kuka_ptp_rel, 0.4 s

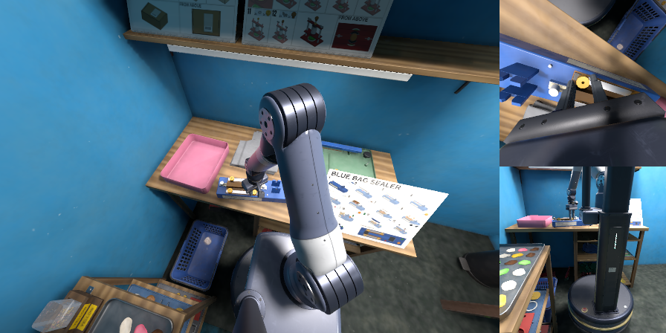R joints -38 49 105 0 26 -8, 358 235 868, 0 0 -100, -72 69 0, 30. Torso joints 591. Base. Head 14 56. Camera 10 172 1605, 54 13 -83, 24 -97 0

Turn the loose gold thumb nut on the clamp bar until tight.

PTP_REL {A1 -0.25, A2 -0.04, A3 0.10, A4 -0.59, A5 -0.28, A6 -50.67}
